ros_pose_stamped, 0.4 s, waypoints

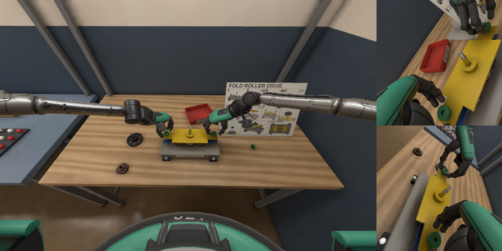R 461 -124 143, 0 -1 -100, 23 97 -1, 35, tips 15 22 124, 24 71 126, 6 72 125, -10 40 66, -22 39 59. L 463 107 140, -1 1 -100, -83 56 1, 36, tips 16 -21 125, 23 -72 126, 6 -72 125, -10 -40 66, -22 -40 59. Base. Head 0 47. Camera 89 0 607, 66 0 -75, 0 -100 0
right_pose: {position: {x: 0.4606, y: -0.1242, z: 0.1426}, orientation: {x: -0.114, y: -0.993, z: 0.007, w: 0.001}}
right_gripper: {position: 0.0349}
right_thumb: {thumb_x: 0.0154, thumb_y: 0.0219, thumb_z: 0.1245}
right_index: {index_x: 0.0241, index_y: 0.0714, index_z: 0.1256}
right_middle: {middle_x: 0.0060, middle_y: 0.0723, middle_z: 0.1250}
right_ring: {ring_x: -0.0101, ring_y: 0.0402, ring_z: 0.0657}
right_little: {little_x: -0.0217, little_y: 0.0392, little_z: 0.0595}
left_pose: {position: {x: 0.4633, y: 0.1072, z: 0.1404}, orientation: {x: 0.471, y: -0.882, z: -0.006, w: 0.002}}
left_gripper: {position: 0.0358}
left_thumb: {thumb_x: 0.0156, thumb_y: -0.0212, thumb_z: 0.1247}
left_index: {index_x: 0.0233, index_y: -0.0723, index_z: 0.1257}
left_middle: {middle_x: 0.0063, middle_y: -0.0718, middle_z: 0.1251}
left_ring: {ring_x: -0.0100, ring_y: -0.0401, ring_z: 0.0660}
left_little: {little_x: -0.0217, little_y: -0.0395, little_z: 0.0592}
base: {forward: 0.0000, left: 0.0000, turn_left: 0.000}
head: {pan: 0.001, tilt: 0.821}

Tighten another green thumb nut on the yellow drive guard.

right_pose: {position: {x: 0.4608, y: -0.1242, z: 0.1421}, orientation: {x: 0.273, y: -0.962, z: 0.005, w: 0.003}}
right_gripper: {position: 0.0352}
right_thumb: {thumb_x: 0.0155, thumb_y: 0.0218, thumb_z: 0.1245}
right_ring: {ring_x: -0.0102, ring_y: 0.0402, ring_z: 0.0657}
right_little: {little_x: -0.0215, little_y: 0.0393, little_z: 0.0595}
left_pose: {position: {x: 0.4656, y: 0.1071, z: 0.1410}, orientation: {x: 0.771, y: -0.636, z: -0.003, w: 0.000}}
left_gripper: {position: 0.0355}
left_thumb: {thumb_x: 0.0156, thumb_y: -0.0213, thumb_z: 0.1248}
left_index: {index_x: 0.0233, index_y: -0.0722, index_z: 0.1258}
left_middle: {middle_x: 0.0063, middle_y: -0.0715, middle_z: 0.1253}
left_ring: {ring_x: -0.0100, ring_y: -0.0403, ring_z: 0.0660}
left_little: {little_x: -0.0210, little_y: -0.0396, little_z: 0.0583}
base: {forward: 0.0001, left: 0.0001, turn_left: 0.000}
head: {pan: 0.001, tilt: 0.819}
